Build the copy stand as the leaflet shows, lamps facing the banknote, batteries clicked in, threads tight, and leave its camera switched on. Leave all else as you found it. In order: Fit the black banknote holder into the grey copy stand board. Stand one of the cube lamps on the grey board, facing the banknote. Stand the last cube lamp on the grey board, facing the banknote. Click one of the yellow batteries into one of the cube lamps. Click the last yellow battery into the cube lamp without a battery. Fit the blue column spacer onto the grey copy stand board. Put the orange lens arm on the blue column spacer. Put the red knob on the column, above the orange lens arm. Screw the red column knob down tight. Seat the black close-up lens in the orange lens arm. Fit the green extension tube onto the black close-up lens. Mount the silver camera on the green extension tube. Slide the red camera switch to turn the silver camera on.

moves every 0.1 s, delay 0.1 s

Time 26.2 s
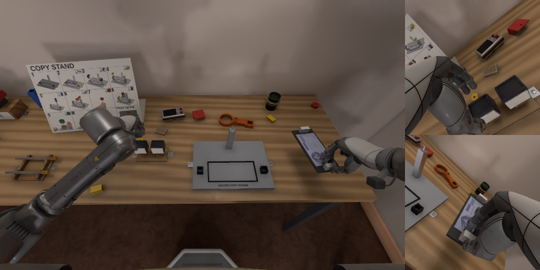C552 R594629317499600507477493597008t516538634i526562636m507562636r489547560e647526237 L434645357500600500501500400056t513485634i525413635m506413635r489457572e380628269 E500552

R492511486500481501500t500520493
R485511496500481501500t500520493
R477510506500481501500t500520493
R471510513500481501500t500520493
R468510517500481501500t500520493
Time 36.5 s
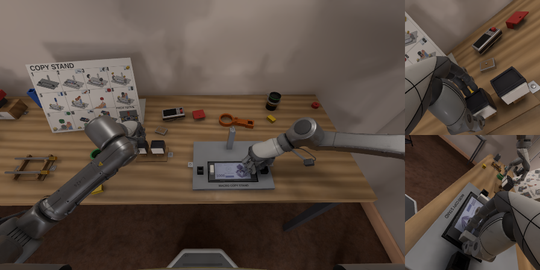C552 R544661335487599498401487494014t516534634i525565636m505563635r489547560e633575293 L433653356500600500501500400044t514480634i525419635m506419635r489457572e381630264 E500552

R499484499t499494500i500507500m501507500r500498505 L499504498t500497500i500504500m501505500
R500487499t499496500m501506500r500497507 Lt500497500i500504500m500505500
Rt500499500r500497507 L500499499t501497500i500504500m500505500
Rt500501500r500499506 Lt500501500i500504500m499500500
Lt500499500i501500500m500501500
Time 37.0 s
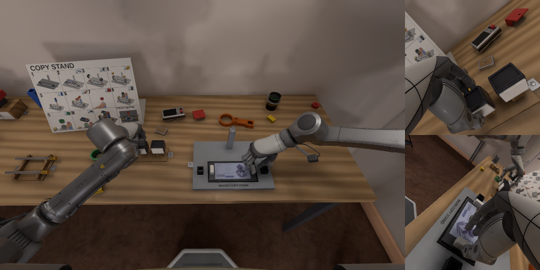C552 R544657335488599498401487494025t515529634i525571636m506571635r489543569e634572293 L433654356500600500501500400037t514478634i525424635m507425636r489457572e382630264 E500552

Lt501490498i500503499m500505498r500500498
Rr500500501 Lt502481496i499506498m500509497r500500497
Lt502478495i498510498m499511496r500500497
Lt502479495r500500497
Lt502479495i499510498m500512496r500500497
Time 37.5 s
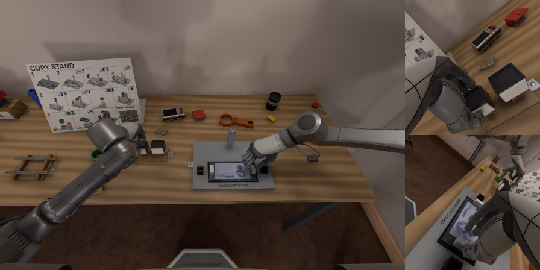C552 R544657335487599498401487494025t515530634i525571636m506571635r489544571e634572292 L433654356500600500501500400034t514476634i525425635m506425635r489457568e382630264 E500552

R502499500500502500500 L500497499t501480495r500500497
R506497501500503500500i500499500 L500492499t501479495r500499497
R513495501500506499500t500497500i500503500m501504500 L500485499t501479495r500499497
R520494502500510499500t499494500i500507500m501507500 L502477499500501500500t501479495r500499497
R527492504500514499500t498491500i500510500m500510500 L506469498500503500500t501479495r500499497
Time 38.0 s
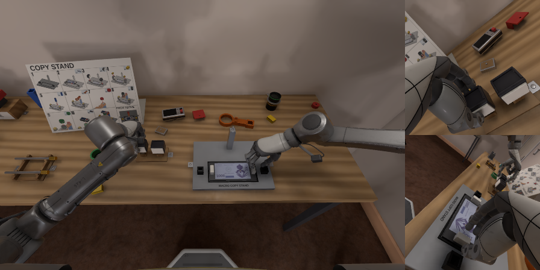C552 R550655336488599499401488504031t515527634i525574636m507574635r489544571e637569288 L434649356500600500500500400034t514476634i526425635m507425635r489455563e381629266 E500552

R533490506500516499500t498489500i500511500m500511500 L511462497500507500500t501479495
R537489506501518499500t498490500i500509500m500510500 L517458496500511500500t502479495r500499498
R537489506501518498500m500506500 L523457496500514500500t502479495r500499499
R537489507500518498500 L528461495500516500500t502479495r500499499
R536489507499518499500 L533469494500517500500t502479495
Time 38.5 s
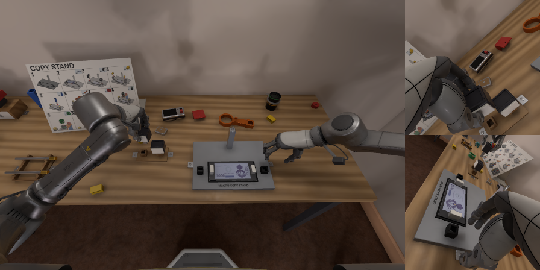C552 R569650341491600502407491535056t513515635i525587636m507587635r489544571e644560275 L444628354500600500480500402034t514476634i526425635m507425635r489454560e381622280 E500552

R536489506500518499500 L539480493500517499500t502479495
R537489506500518498500 L544490491499517499500t502479495
R537488506500518498500 L547500490499518500500t502479495
R536489507499518498500 L549506491500518500500t502479495
R536489507499518498500 L550509491500517499500t502479495
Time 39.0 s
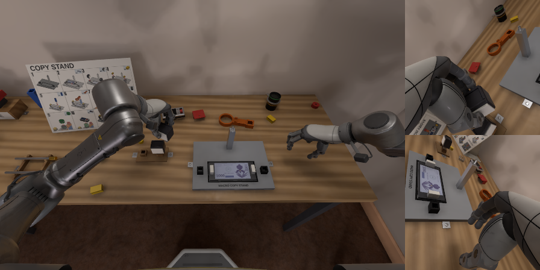C552 R589644345494600503424493564056t513515635i525587636m507587635r489544571e648550265 L468624350499600500449499414034t514476634i526425635m507425635r489454560e390620292 E500552

R536488507500518499500 L551509490500517499500t502479495
R536488506500518499500 L550509490500517499500t502479495
R537489506499518498500 L550510490500518499500t502479495
R537488507499518498500 L550510490500518499500t502479495
R536488507499518499500 L551509490500517499500t502479495
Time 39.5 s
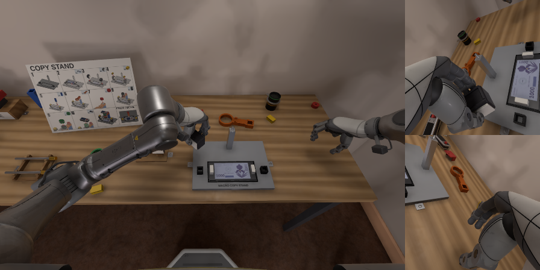C552 R610639349497600503450496586056t513515635i525587636m507587635r489544571e648542259 L495630346499600500424499435034t514476634i526425635m507425635r489454560e405622301 E500552

R536488507499519499500 L551509490500517498500t502479495
R536488507499518499500 L550509490500518498500t502479495
R536488507499518499500 L550509490500518499500t502479495
R536489507499518499500 L551509491500517499500t502479495
R533489506499516499500 L551509491500517499500t502479495
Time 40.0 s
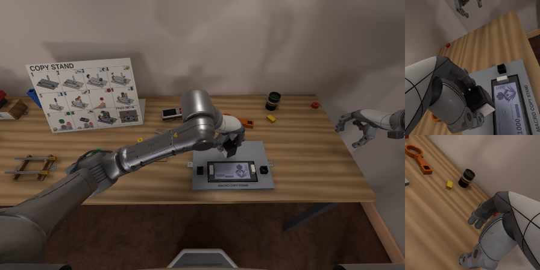C552 R630633354499600502482498598056t513515635i525587636m507587635r489544571e647535257 L523635341499600499407499463034t514476634i526425635m507425635r489454560e423619309 E500552

R528490505499514499500 L550509490500517499500t502479495e536489514
R521492503499511499500 L549509490500517498500t502479495m499511497e531480519
R513494502499508499500 L547510491501516498500t502479495e532479517
R506496501 L539511493501513499500t502479495
L531510494500510499500t502479495m499511496
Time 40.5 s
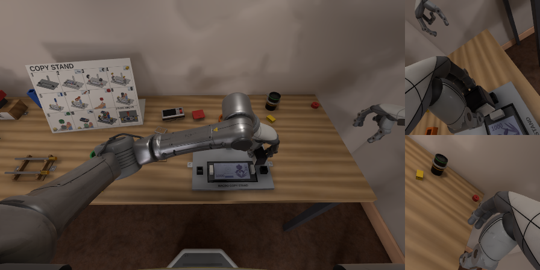C552 R640630356500600500500500600056t513515635i525587636m507587635r489544571e646533258 L548641336499600500400499492034t514476634i525425635m507425636r489454560e441611317 E500552

L520508496500507498500t502479495
L510506497500504498500t502479495
R498498499 L503504499t502479495
Lt502479495
Lt502479495
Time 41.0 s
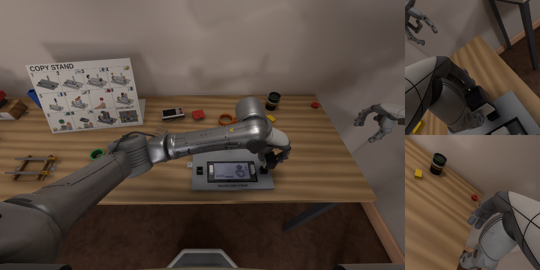C552 R640630356500600500500500600056t513515635i525587636m507587635r489544571e646533258 L555645336500600500400500499034t514476634i525425635m506426636r489454560e446611317 E500552

Lt502479495
Lt502479495
Lt502479495
Lt502479495
R497498499 L498499499t501479495
Lt501479495
Lt501479495
Lt501479495
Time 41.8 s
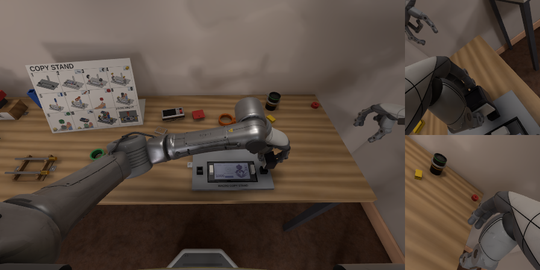C552 R640630356500600500500500600056t513515635i525587636m507587635r489544571e646533258 L554645336500600500400500499034t514476634i525425635m506426636r489454560e446611317 E500552

R498499499 Lt501479495
Lt501479495
L499500499500501501500t501479495
L500502499500502502500t501479495
L500503499t501479495
L500504499500501500500t501479495
L499505499t501479495
L498504498t501479495
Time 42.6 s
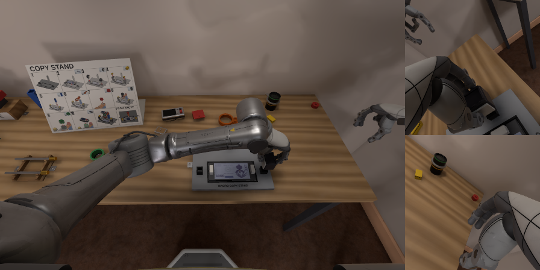C552 R640630356500600500500500600056t513515635i525587636m507587635r489544571e646533258 L555647336499600499400499501034t514476634i525425635m506426636r489454560e447611317 E500552

L498504499t501479495
L499504499t501479495
L499505499t501479495
L499505499t501479495
L499504499t501479495
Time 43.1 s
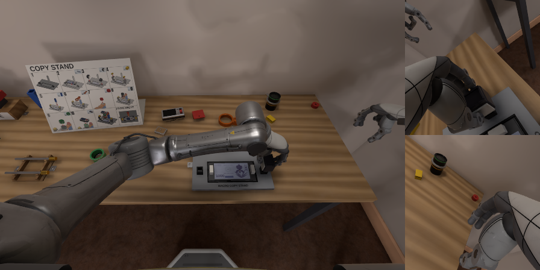C552 R640630356500600500500500600056t513515635i525587636m507587635r489544571e646533258 L555650336499600499400499501034t514476634i525425635m506426636r489454560e446612316 E500552

L499504499t501479495
L499504499t501479495
L499504499t501479495
L499504499t501479495
L499503499t500479495
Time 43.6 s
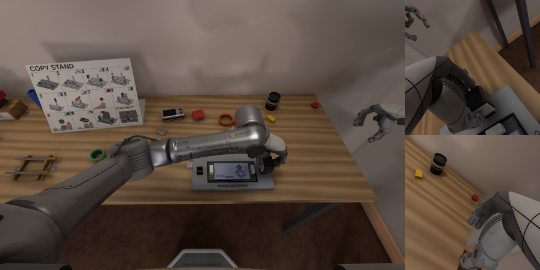C552 R640630356500600500500500600056t513515635i525587636m507587635r489544571e646533258 L555653336499600500400499501034t514476634i525425635m506426636r489454560e447613315 E500552

Lt500479495
Lt500479495
Lt500479495
Lt500479495
Lt500485497i499507499m500507498
L499500498t500496499i500502499m500502499
L499499498500499500500t500501500i500499500m500499500
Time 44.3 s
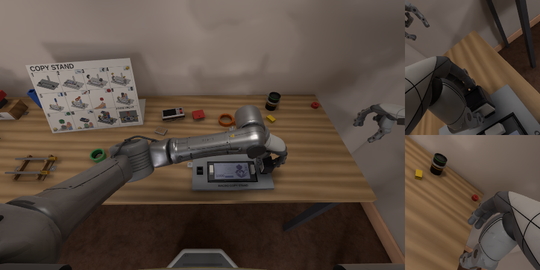C552 R640630356500600500500500600056t513515635i525587636m507587635r489544571e646533258 L555653336499600500400499501035t514477634i525425635m506425635r489454560e447613315 E500552

L499499499
L498498499i500499500m500499500
L498494499t500501500i500499500m500499500
L499489499t500503500i500496500m500497500
L498480499500501500500t499507500i500493500m500492500r500501504
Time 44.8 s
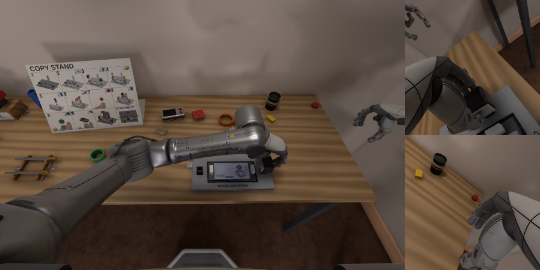C552 R640630356500600500500500600056t513515635i525587636m507587635r489544571e646533258 L555651336499600500400499500040t514479634i525422635m506423636r489454560e446612316 E500552

L495474499500502500500t500501500i500498500m500497500r500502506
L486473498500503500500t500498500r500503507
L476475497500504500500i500502500r500501506
L464481496499505500500r500501505
L455488495499506500500t500499500
